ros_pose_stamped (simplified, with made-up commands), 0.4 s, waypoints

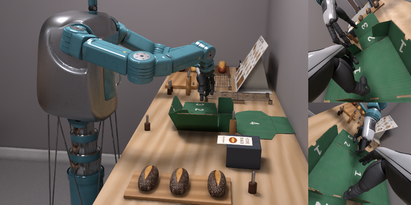R 547 -61 143, 0 0 -100, 25 97 0, 92, tips 15 -7 124, 21 100 126, 4 101 125. L 533 82 97, 5 -8 -100, -38 92 -9, 27, tips 15 -18 107, 15 -77 111, 6 -43 74. Base. Camera 589 -1724 593, -15 95 -28, 99 15 0
right_pose: {position: {x: 0.5472, y: -0.0615, z: 0.1429}, orientation: {x: -0.125, y: -0.992, z: 0.001, w: 0.001}}
right_gripper: {position: 0.0925}
right_thumb: {thumb_x: 0.0153, thumb_y: -0.0070, thumb_z: 0.1244}
right_index: {index_x: 0.0207, index_y: 0.1003, index_z: 0.1259}
right_middle: {middle_x: 0.0042, middle_y: 0.1007, middle_z: 0.1254}
left_pose: {position: {x: 0.5333, y: 0.0824, z: 0.0971}, orientation: {x: -0.194, y: 0.980, z: -0.044, w: 0.014}}
left_gripper: {position: 0.0268}
left_thumb: {thumb_x: 0.0155, thumb_y: -0.0184, thumb_z: 0.1073}
left_index: {index_x: 0.0155, index_y: -0.0770, index_z: 0.1112}
left_middle: {middle_x: 0.0056, middle_y: -0.0435, middle_z: 0.0738}
base: {forward: 0.0000, left: 0.0000, turn_left: 0.000}

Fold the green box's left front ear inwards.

right_pose: {position: {x: 0.5489, y: -0.0487, z: 0.1098}, orientation: {x: -0.126, y: -0.992, z: 0.002, w: 0.002}}
right_gripper: {position: 0.0930}
right_thumb: {thumb_x: 0.0153, thumb_y: -0.0073, thumb_z: 0.1247}
right_index: {index_x: 0.0207, index_y: 0.1005, index_z: 0.1258}
right_middle: {middle_x: 0.0043, middle_y: 0.1010, middle_z: 0.1249}
left_pose: {position: {x: 0.5088, y: 0.1036, z: 0.1105}, orientation: {x: -0.280, y: 0.956, z: -0.076, w: 0.032}}
left_gripper: {position: 0.0299}
left_thumb: {thumb_x: 0.0157, thumb_y: -0.0156, thumb_z: 0.1068}
left_index: {index_x: 0.0154, index_y: -0.0776, index_z: 0.1072}
left_middle: {middle_x: 0.0065, middle_y: -0.0435, middle_z: 0.0747}
base: {forward: 0.0000, left: 0.0001, turn_left: 0.000}
